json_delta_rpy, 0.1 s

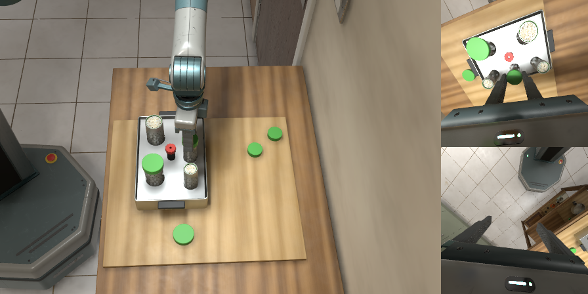R 441 -280 321, 0 0 -100, 0 100 0, 128. L 577 391 151, 1 1 -100, -64 76 0, 42. Base. Camera 1124 -74 1252, -37 39 -85, 68 73 4

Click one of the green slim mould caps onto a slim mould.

{"left": {"grip": 0.45}}
